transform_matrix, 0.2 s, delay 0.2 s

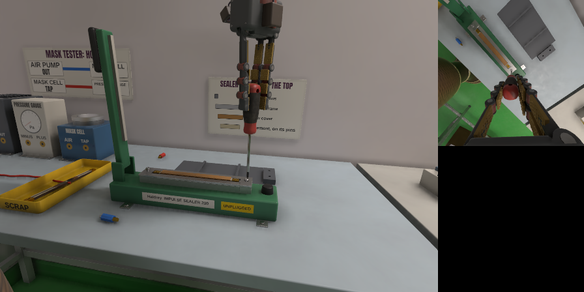R 446 -398 252, 1 -1 -100, 63 -77 1, 31. Base. Camera -34 -313 296, 96 -4 -29, -4 -100 3
matrix: 0.774 0.633 0.006 0.446 0.633 -0.774 -0.007 -0.398 0.000 0.009 -1.000 0.252; gripper: 0.031
base: 0.000 0.000 0.000

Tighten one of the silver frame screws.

matrix: -0.117 0.993 0.006 0.447 0.993 0.117 -0.004 -0.401 -0.005 0.005 -1.000 0.253; gripper: 0.000
